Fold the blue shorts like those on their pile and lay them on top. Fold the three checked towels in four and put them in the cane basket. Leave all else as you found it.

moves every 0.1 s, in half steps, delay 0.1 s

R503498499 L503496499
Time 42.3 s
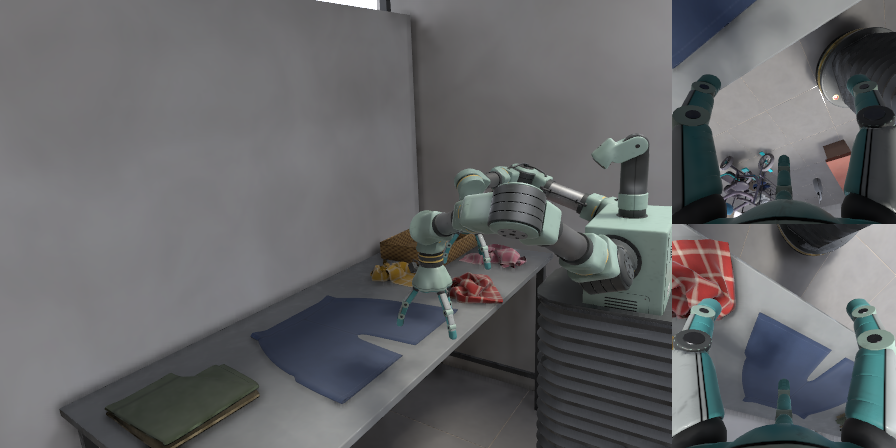C514 R598628619500600500438500422142t500418647i571541647m429541647e654576662 L552638534500600500562500578142t500582647i571459647m429459647e584557474

B502503502
B506509506
B513519513
L497502498 B520530520
B526539526
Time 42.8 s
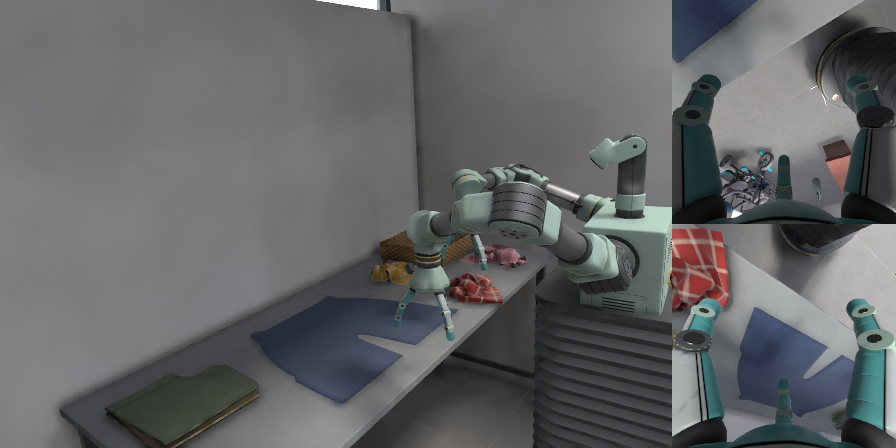C514 R590628615500600500440499420142t500418647i571541647m429541647e643576658 L547637528500600500560500580142t500582647i571459647m429459647e579557469

R493500496 B531547531
B535553535
B538558538
B539560540
B539561541
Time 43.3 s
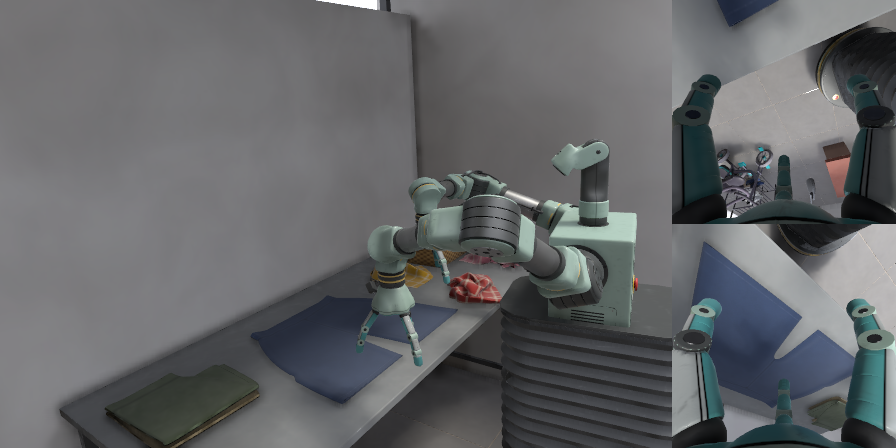C514 R553628591500600500450500413142t500418647i571541647m429541647e601576641 L520638500500600500550500587142t500582647i571459647m429459647e560557445

B538560540
B536556537
R506496501 B533551534
B529544529
B524536524
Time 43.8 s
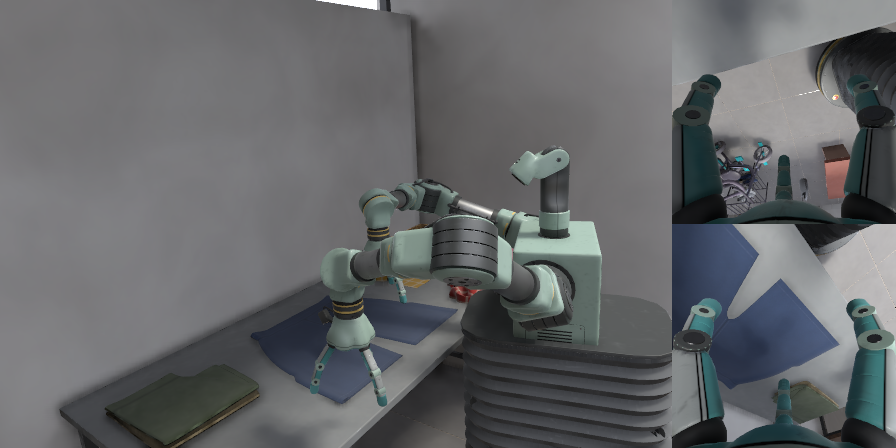C514 R519628562500600500461500408142t500418647i571541647m429541647e561576619 L498638467500600500538500592142t500582647i571459647m429459647e545557419

B518526518
B511516511
hold
hold
hold
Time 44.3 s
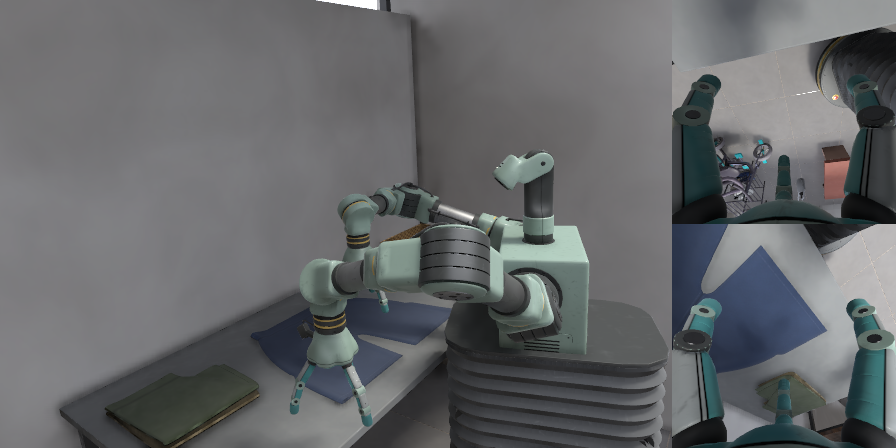C514 R510628554500600500465500406142t500418647i571541647m429541647e551576612 L493638458500600500535500594142t500582647i571459647m429459647e541557411

hold
hold
hold
hold
hold
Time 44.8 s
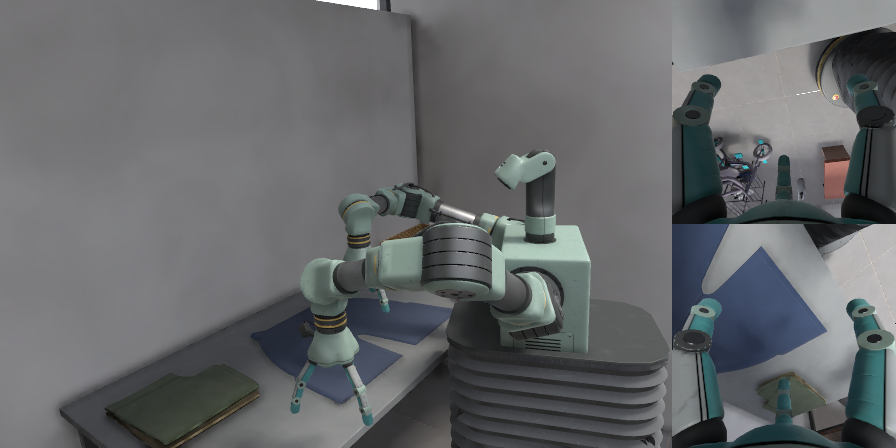C514 R510629553500600500465500406142t500418647i571541647m429541647e550576611 L492638458500600500535500594142t500582647i571459647m429459647e541557411

hold
hold
hold
hold
R498506496500502500500t500506500i495497500m505497500
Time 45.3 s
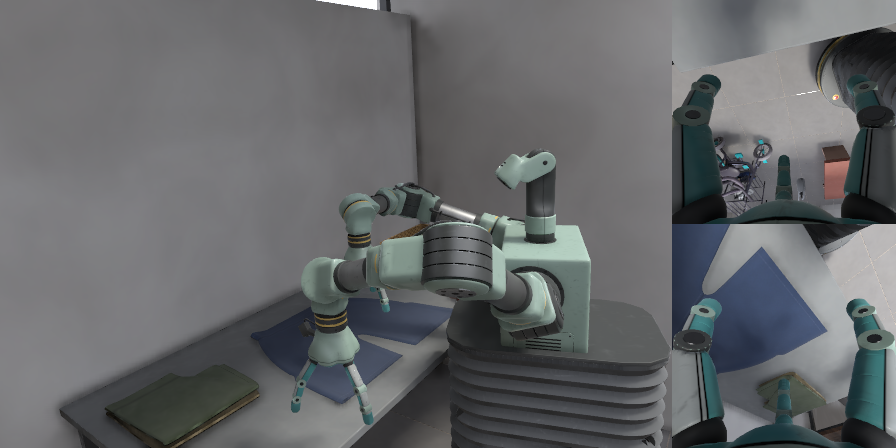C514 R510628554500600500465500406142t500418647i571541647m429541647e551576611 L493638458500600500535500594142t500582647i571459647m429459647e541557411

R494514491500504500500t500512500i490494500m510494500
R487530483500508500500t500511500i490494500m510494500
R481542474500510500500t500509499i491495499m509495499
R474554467500512500500t500506500i491495500m509495500
R469560462499512502500t500505500i490495500m510495500
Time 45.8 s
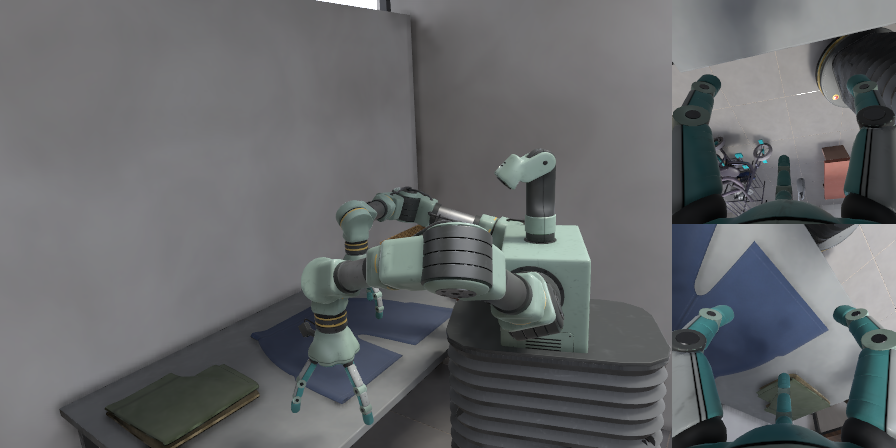C514 R507635550501600500460500408115t500433647i556532647m444532647e547580608 L493638458500600500535500594142t500582647i571459647m429459647e541557411

R466562460499514502500t500506500i490494500m510494500
R466564460499514502500t500507500i490494500m510494500
R467566458500516500500t500508500i490494500m510494500
R466566460500516500500t500508500i490494500m510494500
R467566458500516500500t500508500i490494500m510494500
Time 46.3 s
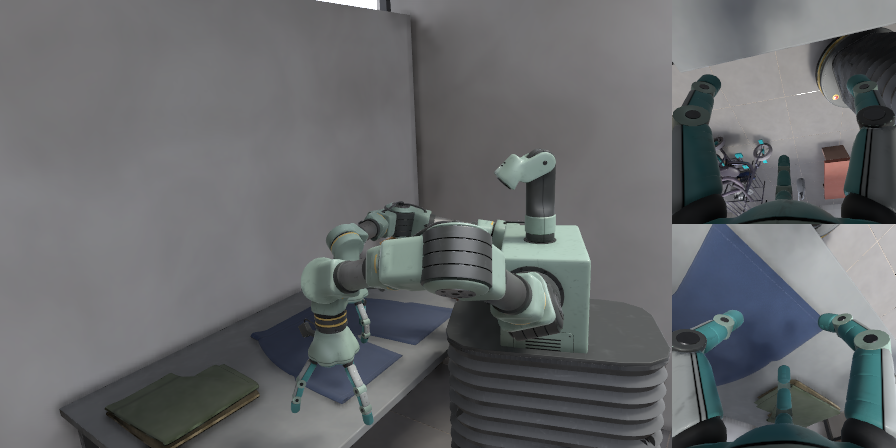C514 R500648542501600500451500413084t500444647i541524647m459524647e541589598 L493638458500600500535500594142t500582647i571459647m429459647e541557411

R466564460501514503500t500508500i496497500m504497500
R466564460501514503500t500508500i495497500m505497500
R469564459501514503500t500511500
R469562462499514502500t500503500i495497499m505497499
R472556466499514502500t500514497i480489493m520489493
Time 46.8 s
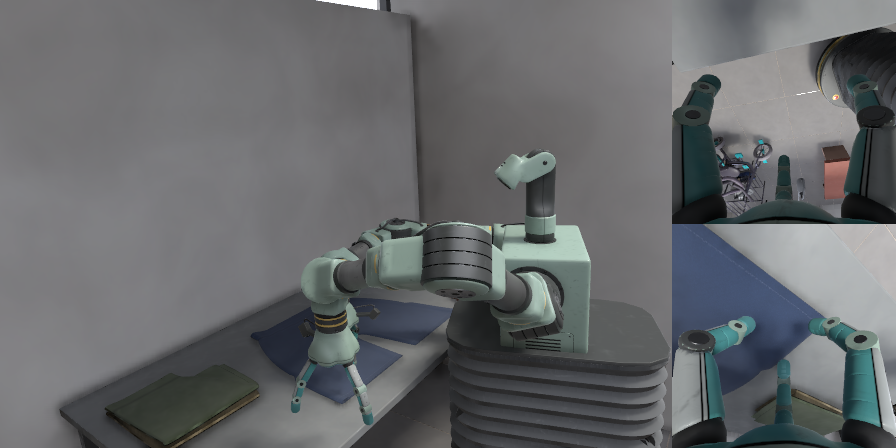C514 R493662533500600500442500418064t500457647i533519647m467519647e538599587 L493638458500600500535500594142t500582647i571459647m429459647e541557411

R478544472t500503500i498499500m502499500
R485532479499508502500t500513497i489494496m511494496
R491518487t500498501i510506503m490506503
Ri508505502
hold
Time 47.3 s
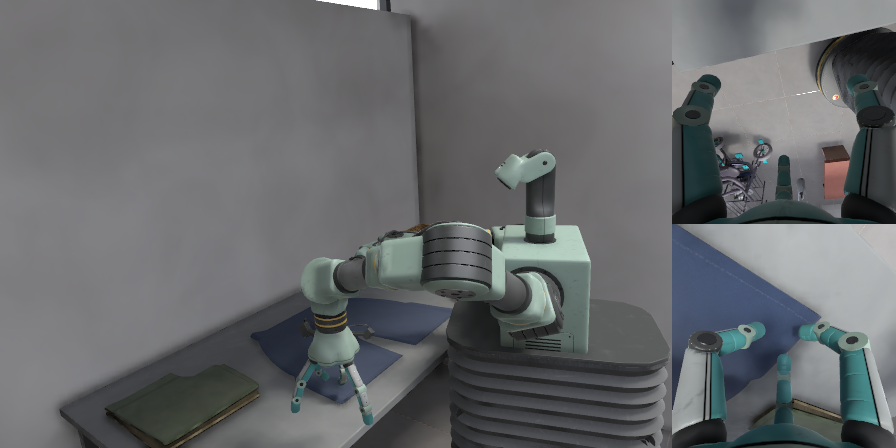C514 R489669529500600500438500422053t500464646i529517646m471517646e537604581 L493638458500600500535500594142t500582647i571459647m429459647e541557411

hold
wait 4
R505494503
hold
hold
R504496500
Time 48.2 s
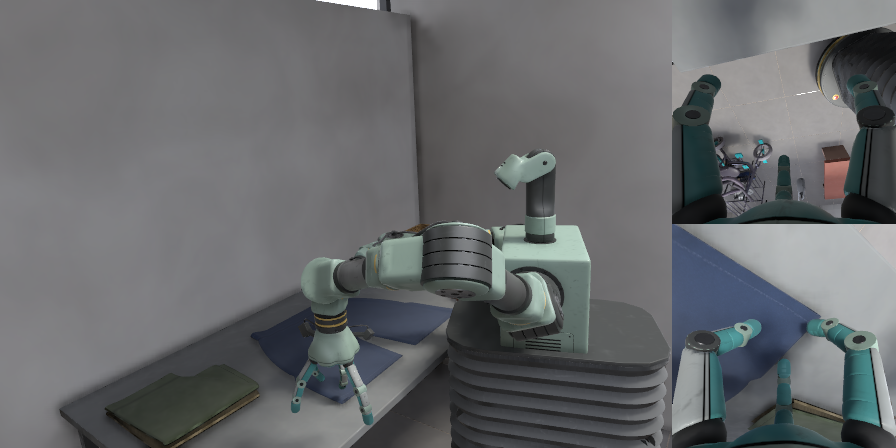C514 R489668529500600500438500422060t500462646i533519647m467519647e537604582 L493638458500600500535500594142t500582647i571459647m429459647e541557411

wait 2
R504498500
R503504502
R503508502
R503512502
R502512501
R502512501
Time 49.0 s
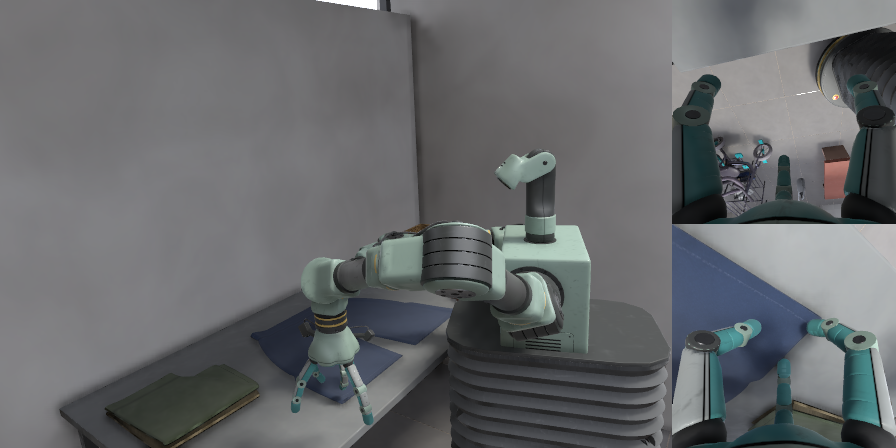C514 R489670529500600500438500422060t500462646i533519647m467519647e537605582 L493638458500600500535500594142t500582647i571459647m429459647e541557411

R502512501
R503512502
R504512500
R504512500
R503512502
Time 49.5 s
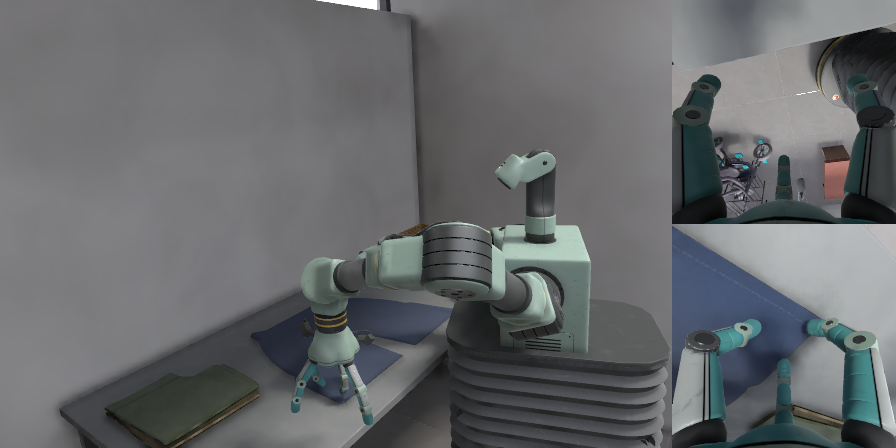C514 R489673529500600500438500422060t500462646i533519647m467519647e537607581 L493638458500600500535500594142t500582647i571459647m429459647e541557411

R503508502
R503506502
R502504501
hold
R502502501
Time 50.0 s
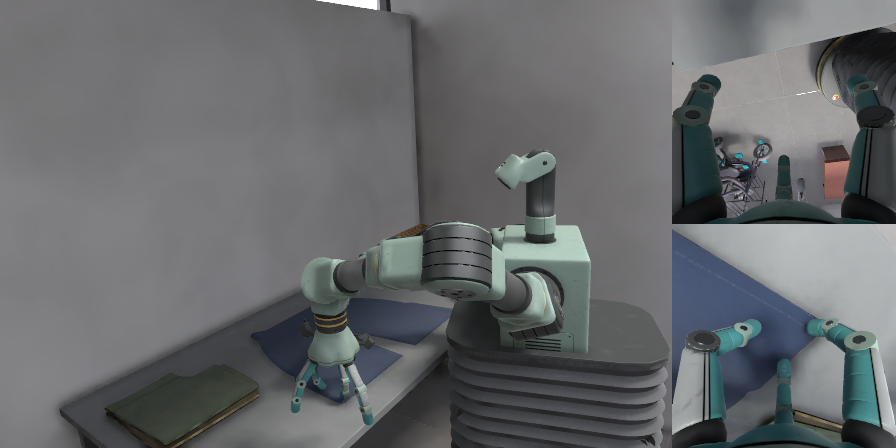C514 R489675529500600500438500422060t500462646i533519647m467519647e537609581 L493638458500600500535500594142t500582647i571459647m429459647e541557411

R503502502
R503504502
R503504502
R503504499
R503504499
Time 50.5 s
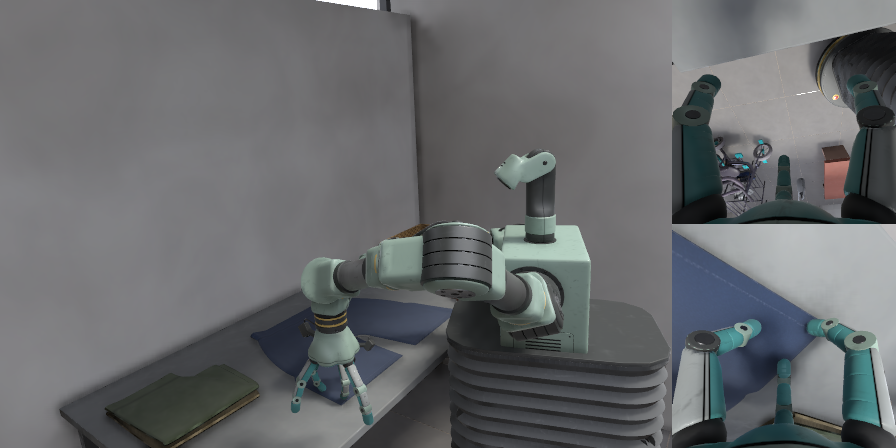C514 R489676529500600500438500422060t500462646i533519647m467519647e537609581 L493638458500600500535500594142t500582647i571459647m429459647e541557411

R503504499
R503504502
R503504502
R503504502
R502496501
hold
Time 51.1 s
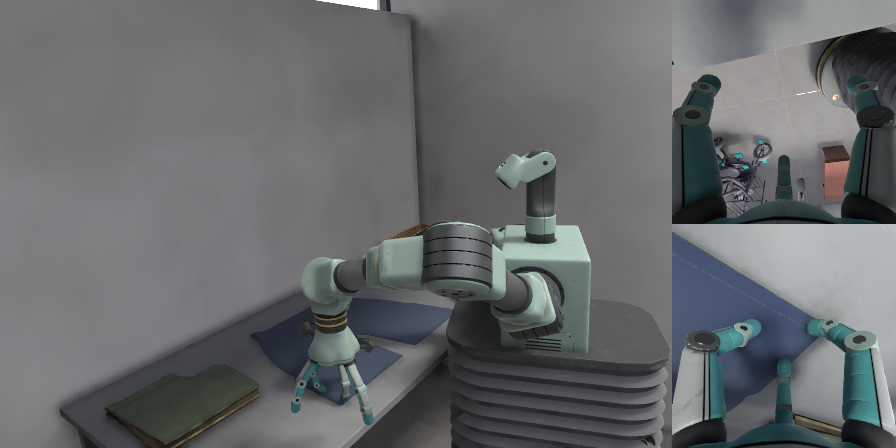C514 R489677529500600500438499422060t500462646i533519646m467519647e537610581 L493638458500600500535500594142t500582647i571459647m429459647e541557411

hold
R504498500
hold
hold
Rm501500500
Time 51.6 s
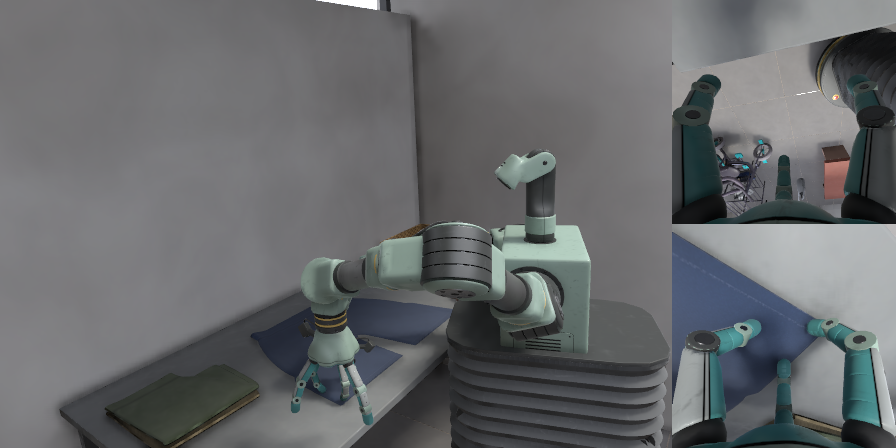C514 R489677529500600500438500422060t500462646i532519646m467519647e537610581 L493638458500600500535500594142t500582647i571459647m429459647e541557411

R503500502
R503502502i501500501
hold
R503504502
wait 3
Rt500505500i496497500m504497500
R505502503
R507504504i495497500m504498500
R507504507t500505500i495497500m505498500
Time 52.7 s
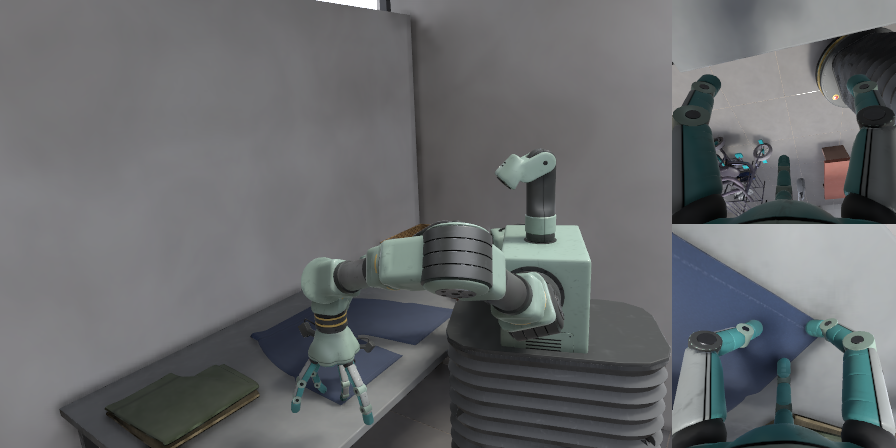C514 R489677529500600499438499422054t500465647i530517647m469517647e537610582 L493638458500600500535500594142t500582647i571459647m429459647e541557411

R507504507t500505500i496497500
R507502507t500505500i496497500m504498500
R507502507t500505500i496497500m504498500
R507504507t500505500i496497500m504498500
R507504507t500505500i496497500m504497500
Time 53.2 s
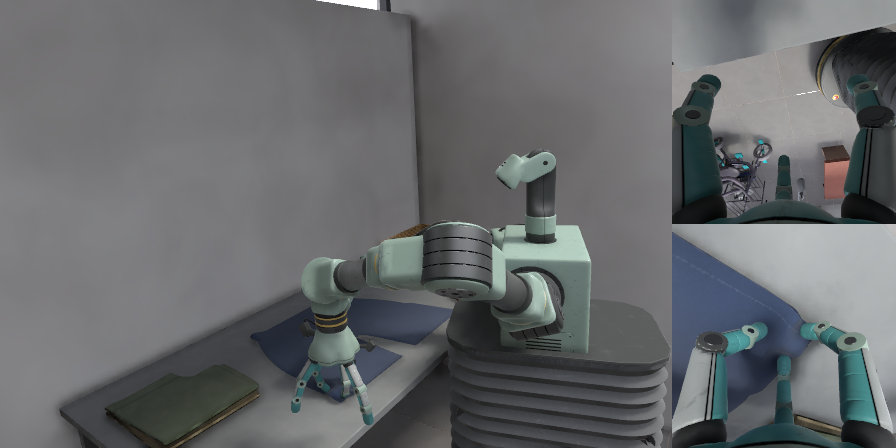C514 R490677530500600500438500422042t500471647i524514646m473515647e537610583 L493638458500600500535500594142t500582647i571459647m429459647e541557412

R507502507t500505500i496498500m504497500
R507504507t500505500i496498500m504497500
R507504507t500506500i496498500m505498500
R507504507t500506500i497498501m505498500
R507504507t500506500i497497501m505498500
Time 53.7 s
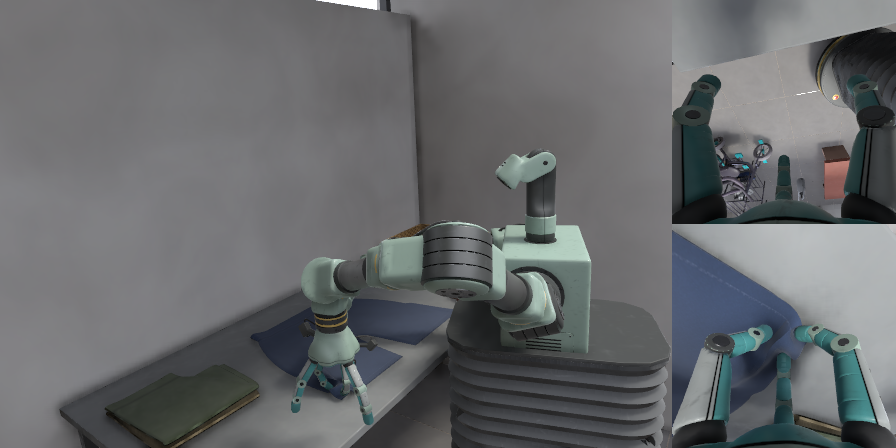C514 R491677531500600500438500422030t500478647i518511646m478513647e537610585 L493638458500600500535500594142t500582647i571459647m429459647e541557411

R508504505t500506500i496497500m505497500
R508502505t500506500i495497500m505497500
R508504505t500506500i495497500m505497500
R507502507t500506499i496497500m505497500
R507504507t500507500i496497500m505497500
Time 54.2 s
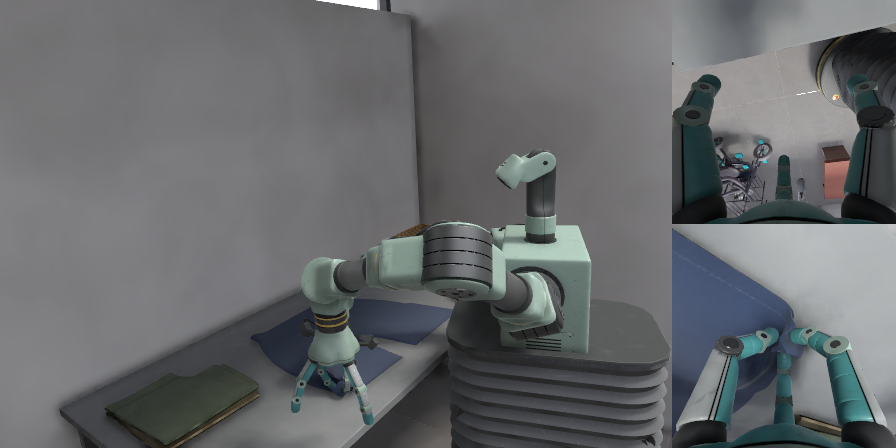C514 R492677532500600500438500422016t500486647i512508647m484510647e537610586 L493638458500600500535500594142t500582647i571459647m429459647e541557412

R507504507t500507499i495497499m506497499
R507504507t500502499i495496499m506496499
R507504504i495496499m506496499
Rt500503498i497497498m503497498
Rt500518491i481488487m519488487
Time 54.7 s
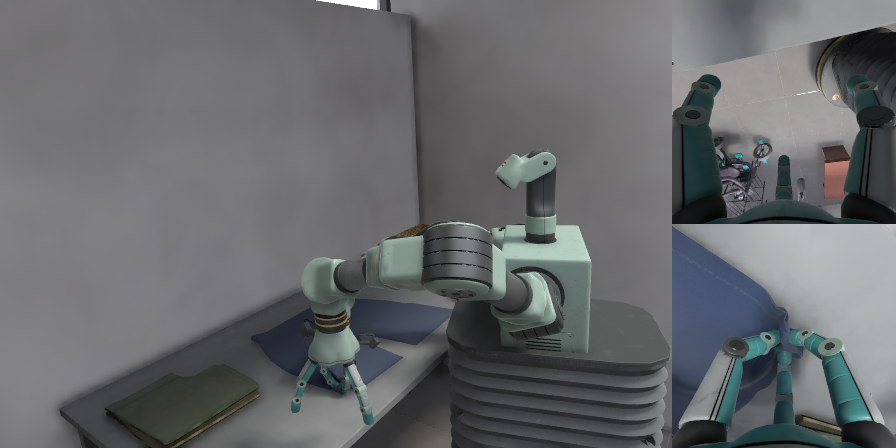C514 R492677533499600500438499422009t500488647i509506648m488507648e537610588 L493638458500600500535500594142t500582647i571459647m429459647e541557411

Rt500529482i468481472m532481473
R503502502t500534475i463477462m538479463
hold
Rm536481465
hold
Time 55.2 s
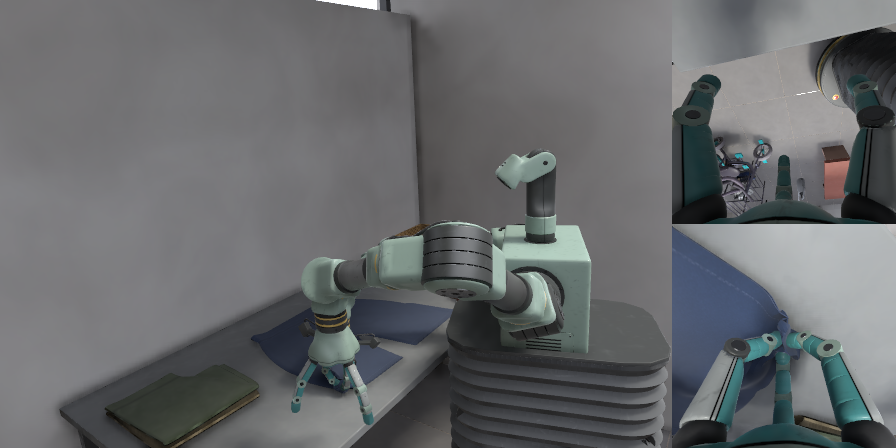C514 R493677533500600500438500422002t500492646i506506645m490504645e537610588 L493638458500600500535500594142t500582647i571459647m429459647e541557411

R503504502
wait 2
R502494504499500502500
R503490507498500503500
R504482512494500506500
R507472516493500507500
R508462521491500511500
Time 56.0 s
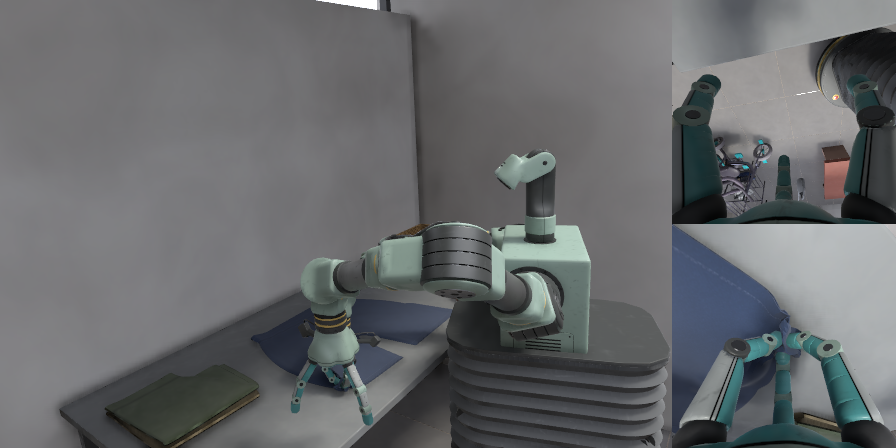C514 R493675534497600498438496422002t500492646i506506645m490504645e538609591 L493638458500600500535500594142t500582647i571459647m429459647e541557411

R507454526489500514500
R509448531485500517500
R508446536484500518500
R509448539483500520500
R510450541483500520500
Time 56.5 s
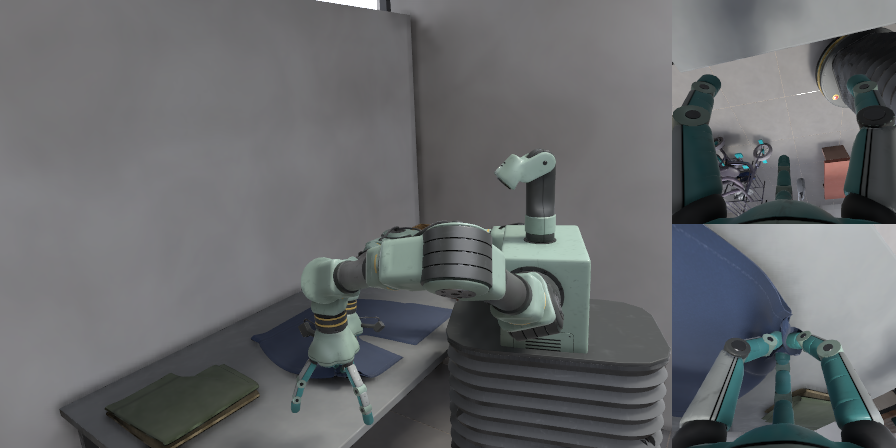C514 R494666540486598488439482423002t500492646i506506645m490504645e542607605 L493638458500600500535500594142t500582647i571459647m429459647e541557411

R510454544483500520500
R512454545483500520500
R511456547485500521500
R510458549485500521500
R510460551485500521500
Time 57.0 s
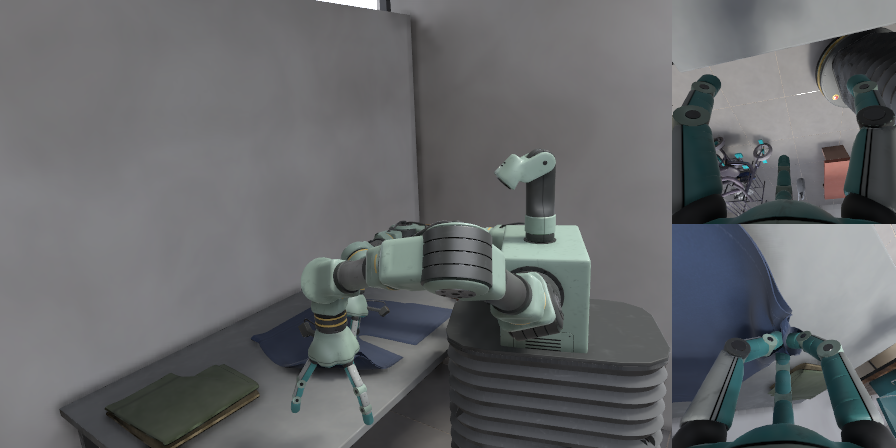C514 R495657549472593477443465426002t500492646i506506645m490504645e550607621 L493638458500600500535500594142t500582647i571459647m429459647e541557411

R512464552485500521500
R511466554485500521500
R513472555485500521500
R512476557485500521500
R513482558485500521500
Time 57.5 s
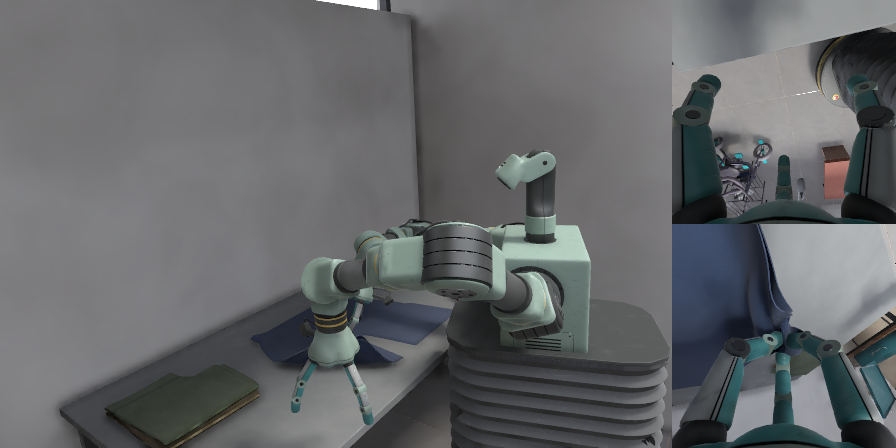C514 R496650559459585468449449430002t500492646i506506645m490504645e561611635 L493638458500600500535500594142t500582647i571459647m429459647e541557411

R514486561485502521500
R516488562485502521500
R516488564485500521500
R517490567486500522500
R519492571486500522500e586530554
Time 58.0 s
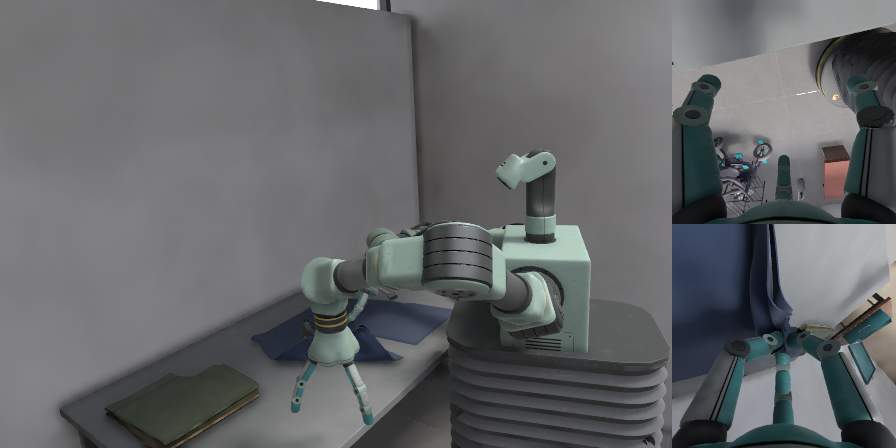C514 R498648571447575459457436437002t500492646i506506645m490504645e575619647 L493638458500600500535500594142t500582647i571459647m429459647e541557411

R519492571486502522500e586532547
R519494571487500520500e583530540
R519494564487500518500e579526535
R516496557489500517500
R512498548490500515500
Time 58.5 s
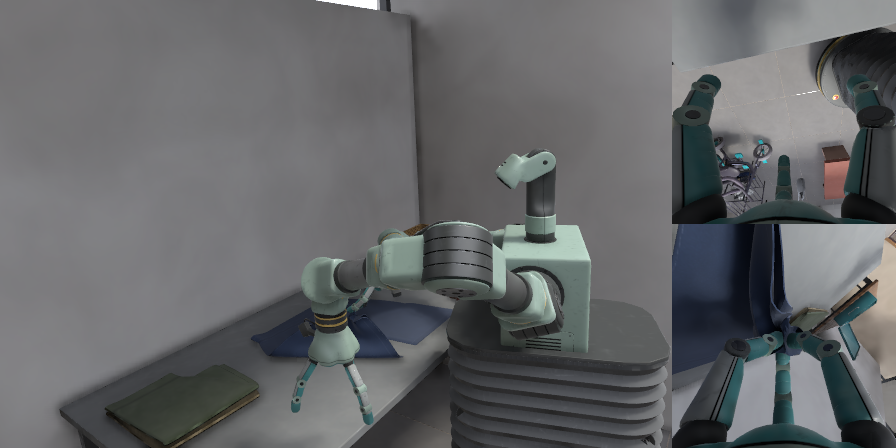C514 R501647585438563453466425443002t500492646i506506645m490504645e592624655 L493638458500600500535500594142t500582647i571459647m429459647e541557411

R510498537493500512500
R508498529495500508500
hold
R504496509
hold
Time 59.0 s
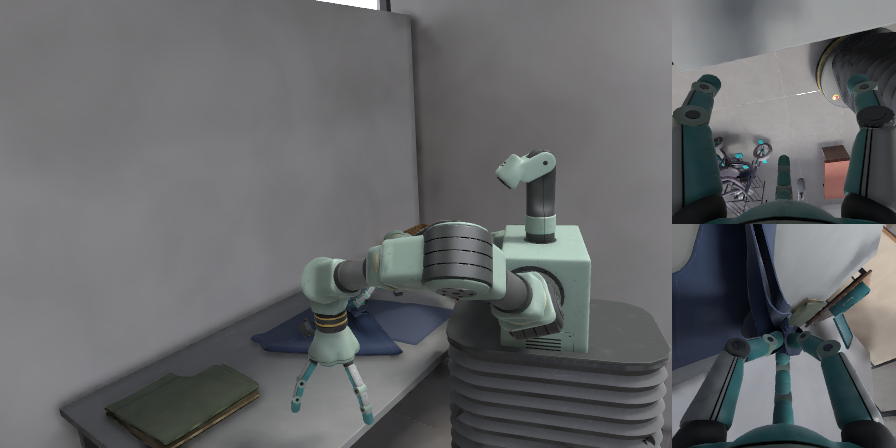C514 R502647590434558451471421446002t500492646i505506645m490504645e598626657 L493638459500600500535500594142t500582647i571459647m429459647e541557411

hold
hold
hold
hold
R504498498
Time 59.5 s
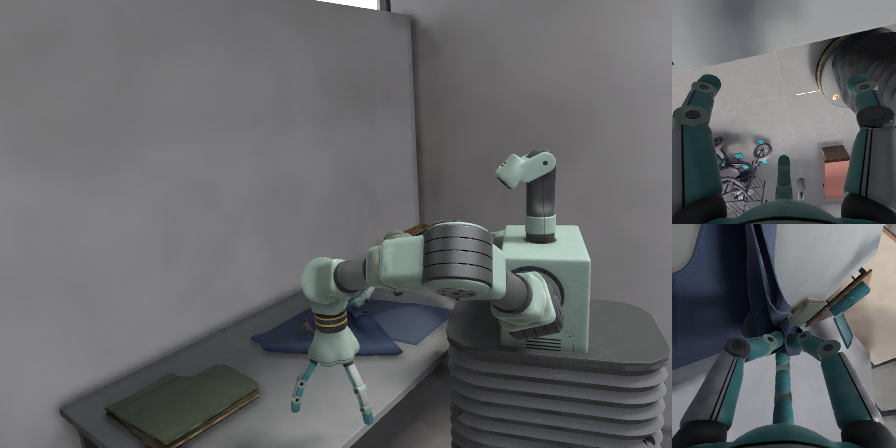C514 R502647590434558451471421446002t500492646i505506645m490504645e599626657 L493638459500600500535500594142t500582647i571459647m429459647e541557411

hold
hold
hold
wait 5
L501496494500498500500
L501494487502496501500
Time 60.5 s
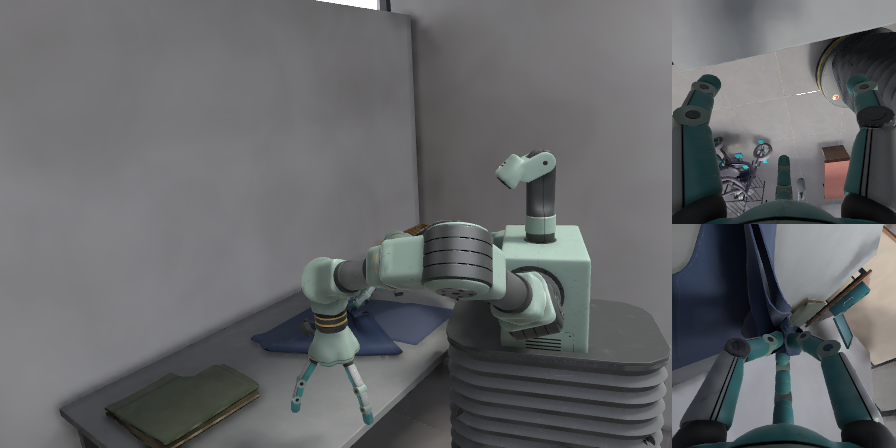C514 R503647590434558451471421446002t500492646i505506645m490504645e598626657 L493638458500600500535500594142t500582647i571459647m429459647e541557411

L501492479503492499500
L502490471504490500500
L502490463506486499500
L503490457506484499500
L503492450507482497500e526512474
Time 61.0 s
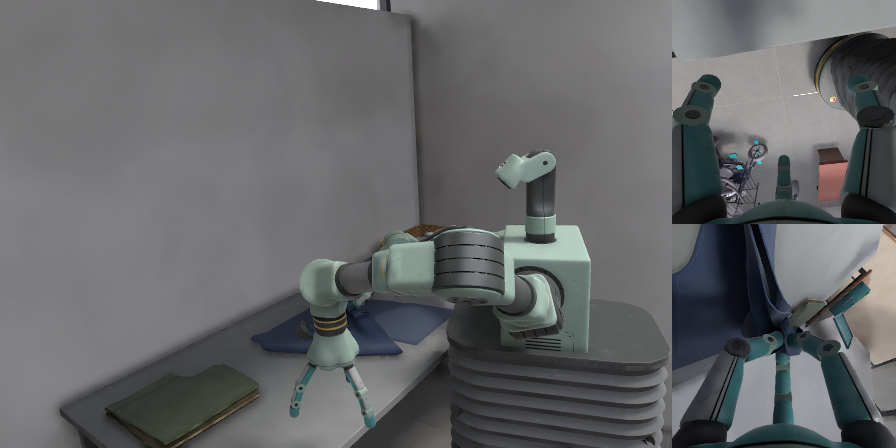C514 R503647590434558451471421446002t500492646i505506645m490504645e599626657 L493637453500600503528497596142t500582647i571459647m429459647e545560407

L505492447508480498500e529516469
L507494443511478497500e533520466
L511496441514478497500
L512500439516476493500
L514506440519478493500
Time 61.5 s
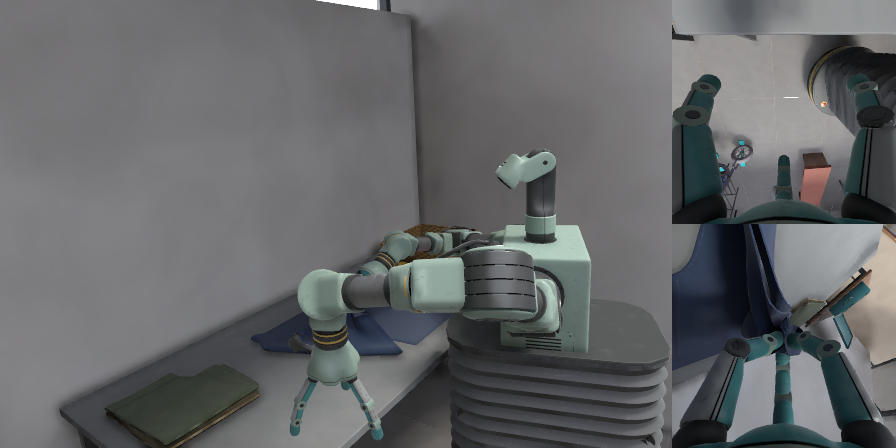C514 R503647590434558451471421446002t500492646i505506645m490504645e599626657 L494636442502599512514488598142t500582647i571459647m429459647e552565399

L514510443520478491500
R502498501 L517518450522478490500e528560459
L519522455525478487500e524566461
L518528464527480486500e519576462
L517532473530484486500e513578468
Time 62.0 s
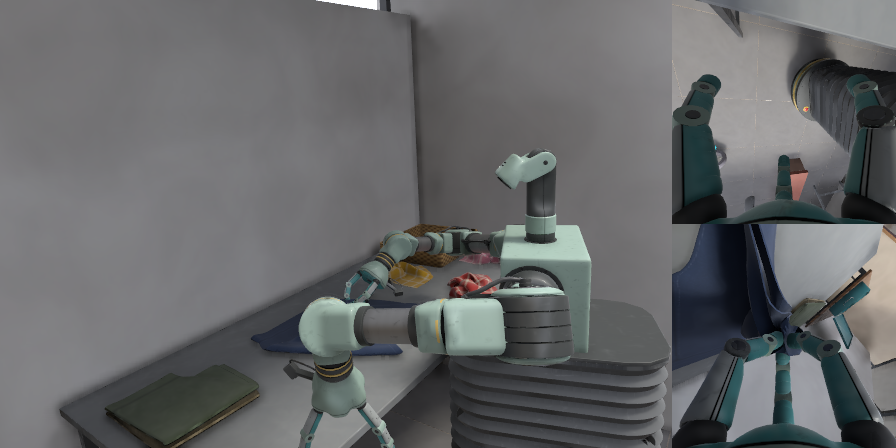C514 R502647590434558451471421446002t500492646i505506645m490504645e599626657 L496640432506596529497472596142t500582647i571459647m429459647e559576390

L515536483530488486500e505584473
L512540496531490484500e497584479
L507540507531494484500e488586485
L503540518532498482500e478584493
L498536529534502483500e468588499
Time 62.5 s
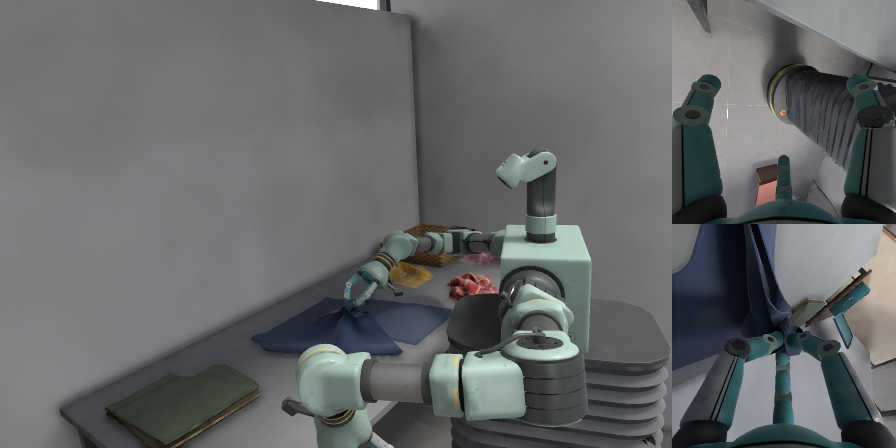C514 R502647590435558451471421446002t500492646i505506645m490504645e599626657 L498648431513586550486452587142t500582647i571459647m429459647e559592386

L494532539531504484500e459582505
L488524549531508484500e454576514
L484518556528510485500
L479512560526512488500e439558526
L471506557521512492500e437550529
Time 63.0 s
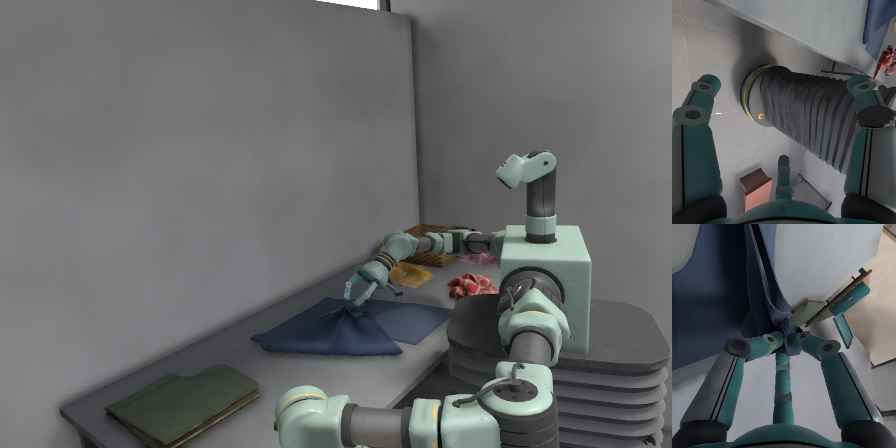C514 R502647590434558451471421446002t500492646i505506645m490504645e598626657 L496653441525571566484436575142t500582647i571459647m429459647e551607388

L457502546513510501500e438534532
Re497500501 L442498532508508510500e437516536
L430494522501508517500e440500536
L426488517499506521500e439492537
L420484514493504522500e440488540
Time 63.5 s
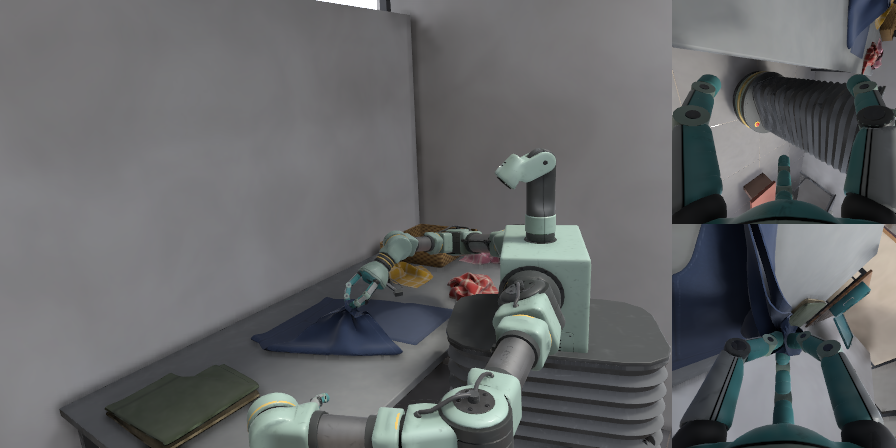C514 R502647590435558451471421446002t500492646i505506645m490504645e599625657 L484653448525568568492431572142t500582647i571459647m429459647e539610395

L417490505483500520500e441480541
L411500491471494517500e438476546
Re498502499 L405504478457486516500e436466554
L404500468451482514500e439460556
L408490459448480512500e445456558
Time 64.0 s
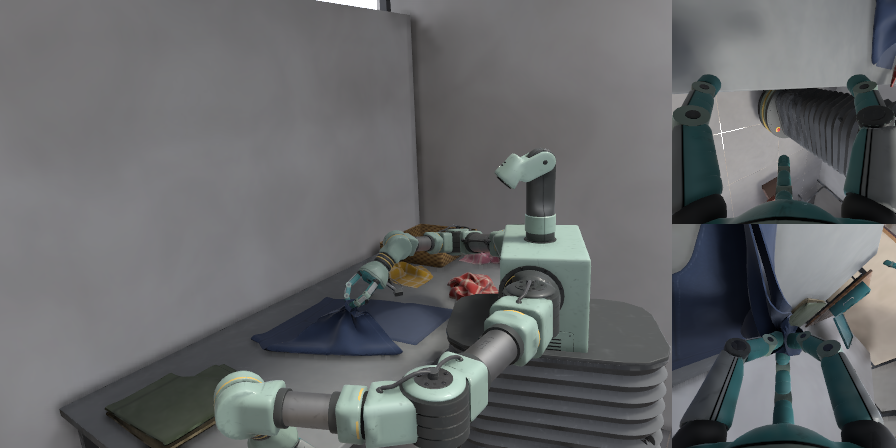C514 R502647590434558451470421446002t500492646i505506645m490504645e599625657 L466654445515583554496446584142t500582647i571459647m429459647e527605404

L418480451448478512500e449450555
L432474443448478508500
L447470441452478505500
L459466441456478503500
L468462445460480503500
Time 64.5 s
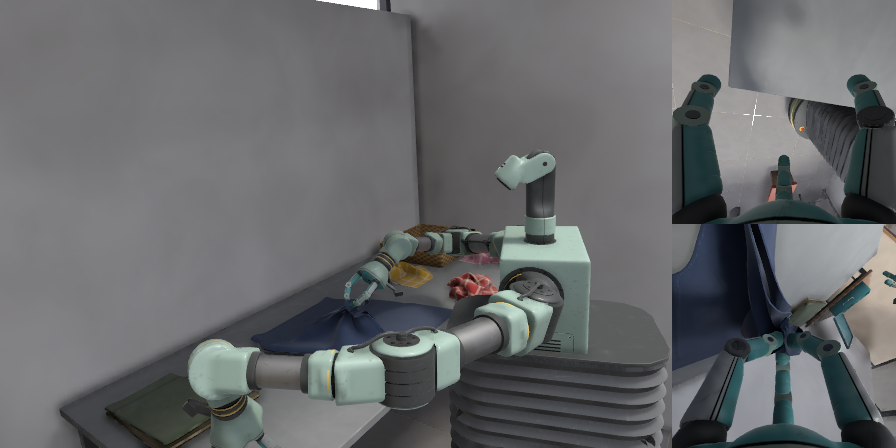C514 R502647590434558451471421446002t500492646i505506645m490504645e599626657 L451650433504597525485476596142t500582647i571459647m429459647e519596414

L475460449465482504500e475460536
L481460455469484504500
L486462463475484503500
L490468470479488503500
L493474477485490502500
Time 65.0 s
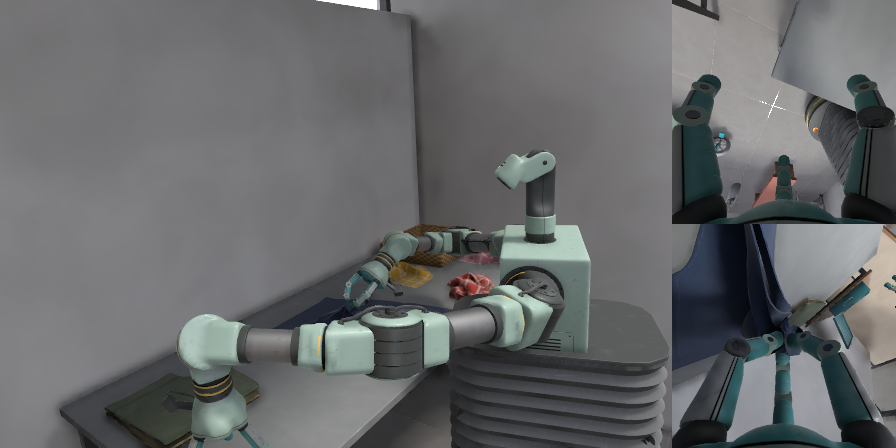C514 R502647590434558451471421446002t500492646i505506645m490504645e599625657 L446643424501600504473496596142t500582647i571459647m429459647e517589419

L497482486
hold
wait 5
L506494501
L508494503
hold
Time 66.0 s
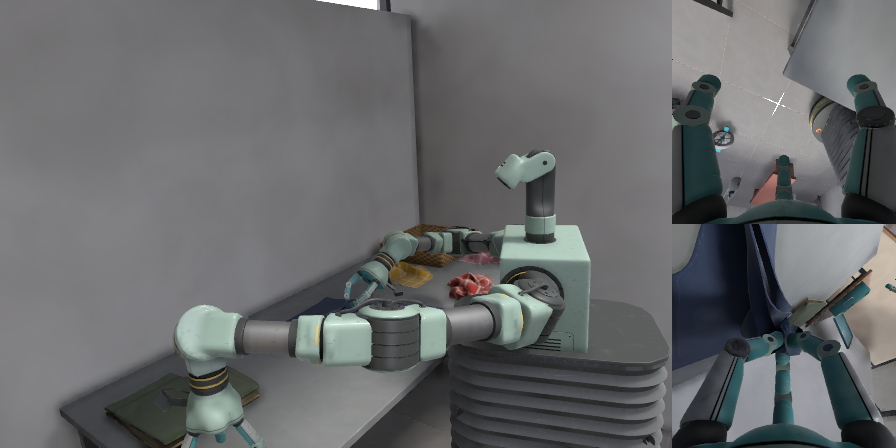C514 R502647590435558451471421446002t500492646i505506645m490504645e599625657 L445641422500600500472500596142t500582647i571459647m429459647e516588419

hold
hold
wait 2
R501498498 B500500499
R500498496 B500500498
R499498494 B500500497
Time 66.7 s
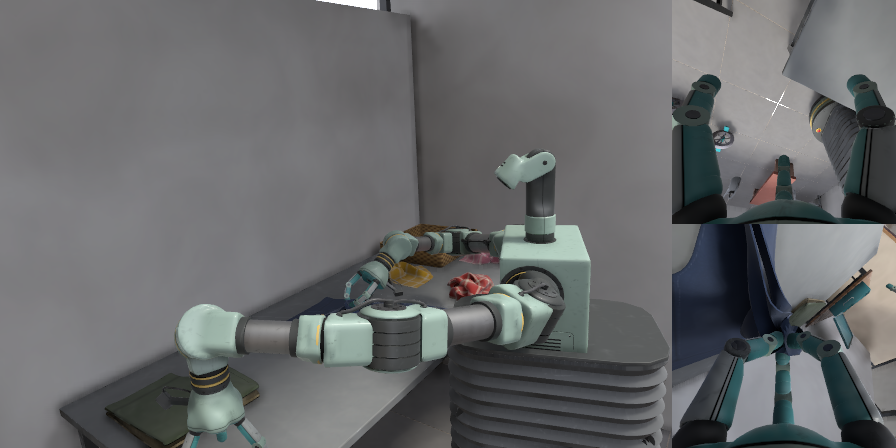C514 R502647590434558452470421446002t500492646i505506645m490504645e599625657 L446641422500600500472500596142t500582647i571459647m429459647e516588419

R499498494500498500500 B500500496
R498496492 B500500495
R496496488500496500500 B501500494
R495496485 B501500493
R493498484499496502500 B501500492
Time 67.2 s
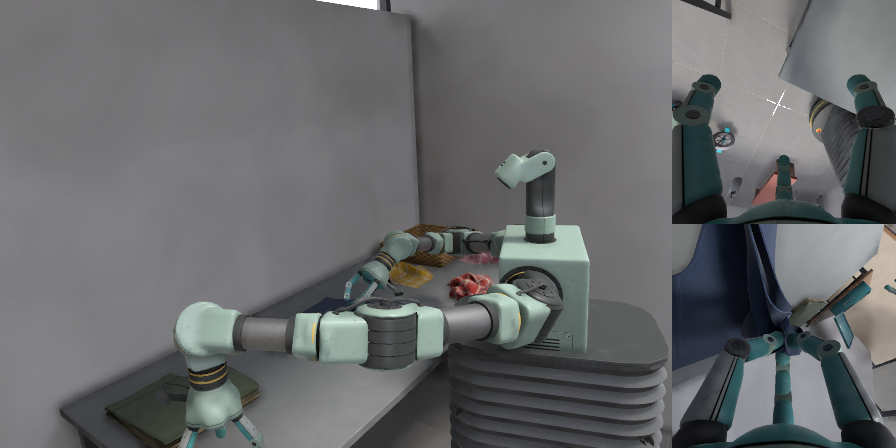C514 R502647590434558452470421446002t500492646i505506645m490504645e599626657 L444641425500600500473500596142t500582647i571459647m429459647e514588421

R492498483499496502500 B500500490
R493496481499494502500 B500500489
R490496478500494500500 B500500488
R489496476500494500500 B501501488
R487498475500494500500 B501501487
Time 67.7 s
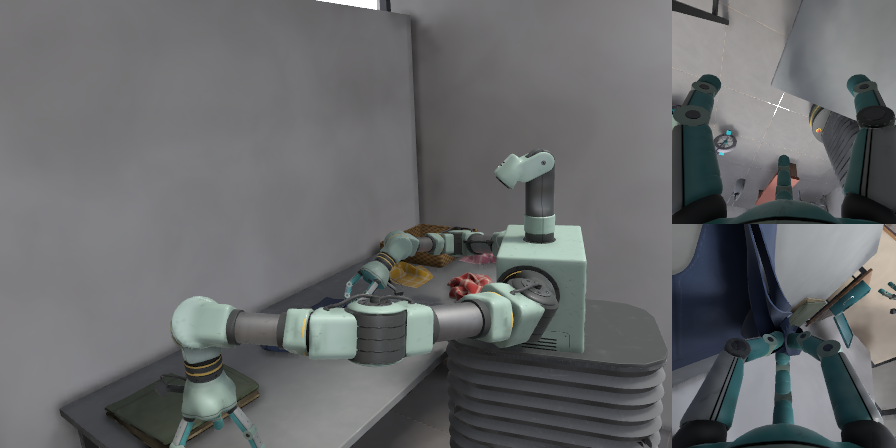C514 R503647590434558452470421446002t500492646i505506645m490504645e600626656 L440641432500600500477500597142t500582647i571459647m429459647e511588425

R486498473500494500500 L502496501 B501500486
R486498470500492500500 B501500485
R487496468500492500500 B501500484
R485498467500492500500 B501500482
R485498464500492500500 B501500481
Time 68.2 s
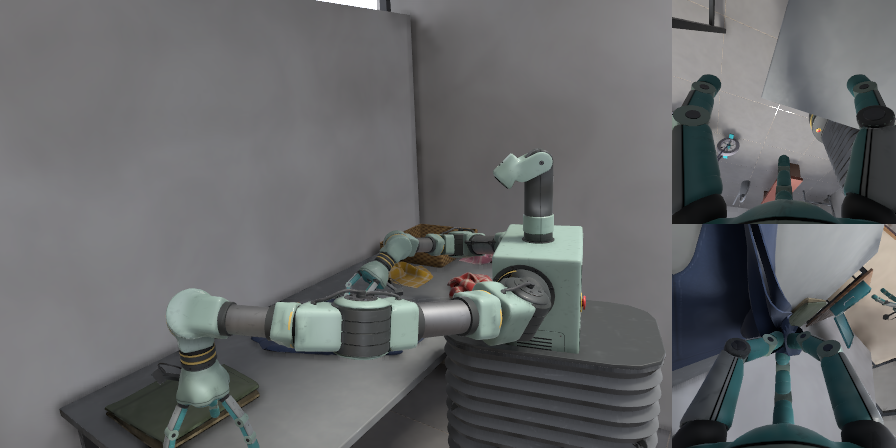C514 R503647590434558452470421446002t500492646i505506645m490504645e600627655 L435641442500600500482500598142t500582647i571459647m429459647e505588431

R483498463499490502500 B501501481
R481498462499490502500 B501501481
R481496460499490502500 B501500480
R481496460500490500500 B502500479
R482496458500490500500 B502500478
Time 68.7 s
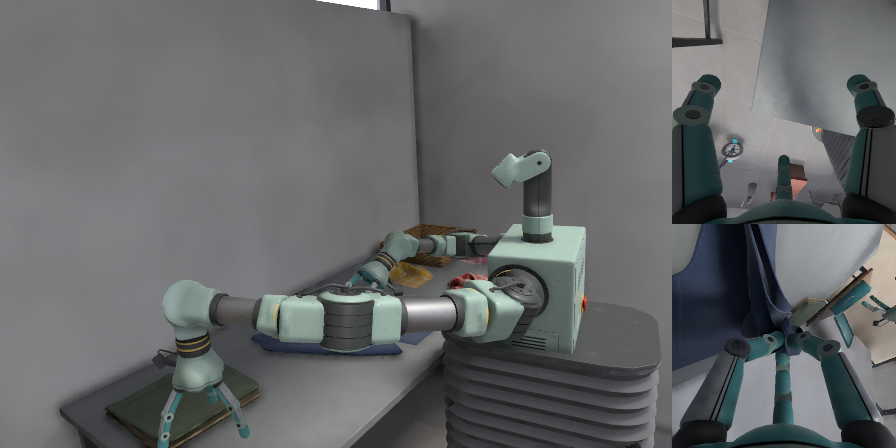C514 R503647590434558452470421447002t500492646i505506645m490504645e602628653 L430641454500600500489500599142t500582647i571459647m429459647e499588439

R480498457502488501500 B501501477
R478498453500488500500 B501500477
R479496451500488500500 B501500476
R476496452500488500500 B502500476
R476498452500488500500e453498478 B501501475
